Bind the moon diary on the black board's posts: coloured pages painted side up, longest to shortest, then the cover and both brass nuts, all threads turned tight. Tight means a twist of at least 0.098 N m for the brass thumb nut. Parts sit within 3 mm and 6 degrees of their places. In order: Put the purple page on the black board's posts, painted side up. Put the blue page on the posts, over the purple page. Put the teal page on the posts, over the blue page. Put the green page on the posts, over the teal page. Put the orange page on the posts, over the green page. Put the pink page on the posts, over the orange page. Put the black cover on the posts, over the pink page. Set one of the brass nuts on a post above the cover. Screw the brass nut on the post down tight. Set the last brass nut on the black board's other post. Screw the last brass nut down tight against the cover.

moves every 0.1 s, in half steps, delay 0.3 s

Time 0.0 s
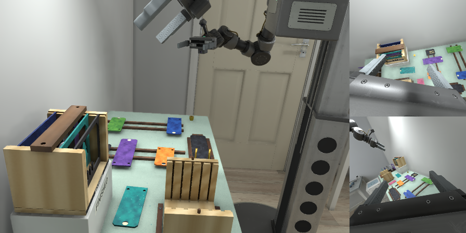C522 R516542543446507416417508555110e611555617 L485517397432573498529529591110e567444351

hold
B500500505
B500500517
B500500533
L503500497 B500500548
R501498496 L503500495 B500500558
B500500566
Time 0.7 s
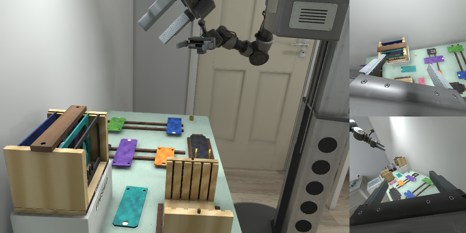C522 R514542538450507414414508550110e605555617 L490517391432573495524529592110e574444349

R500500498 L502500500 B500500569
B500500567
B500500561
B500500551
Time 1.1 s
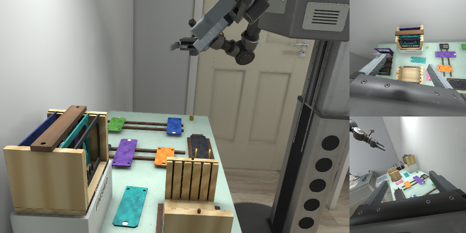C522 R508542518467507406406508533110e582555613 L514518369434573482506529595110e604444344

R500500502 B500500538
B500500524
L497500503
R499500504 L495498503
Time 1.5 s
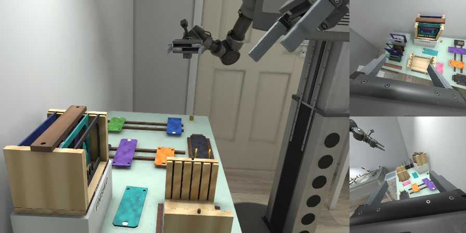C522 R507542501483507402402508518110e565555607 L536518354438573472491529595110e630444345

hold
L500500500
hold
hold
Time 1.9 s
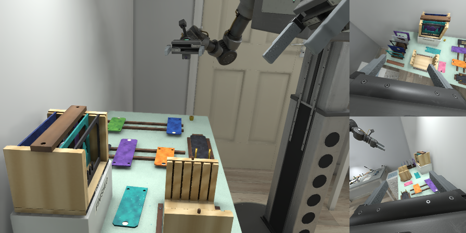C522 R506542500484507401402508516110e563555606 L538517354438573471490529595110e631444345

hold
hold
R500502500
R500508500e500510500 L500508500e500510500
